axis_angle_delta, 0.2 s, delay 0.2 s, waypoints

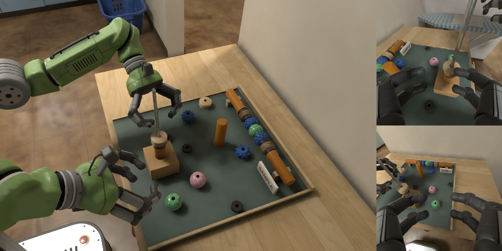R 432 -161 218, 78 16 -60, 20 -98 0, 40, tips 18 -28 131, 18 28 130, -18 28 130, -18 -28 130. L 522 38 151, 17 -81 -56, -98 -20 0, 49, tips 18 33 131, 18 -32 131, -18 -33 132, -18 33 131. Base. Camera 402 -460 731, 23 61 -76, 94 -35 1

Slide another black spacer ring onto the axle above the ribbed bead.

right position: -0.1 0.0 0.1; rotation: -0.38 -0.23 0.90 0.4; gripper: 4.0; thumb: 0.0 0.1 0.0; index: 0.0 0.0 0.0; middle: 0.0 0.0 0.0; ring: 0.0 0.0 0.0
left position: 2.9 2.1 -7.0; rotation: 0.06 0.14 0.99 2.7; gripper: 4.9; thumb: 0.0 -0.1 -0.1; index: 0.0 0.0 0.0; middle: 0.0 0.0 0.0; ring: 0.0 0.0 0.0
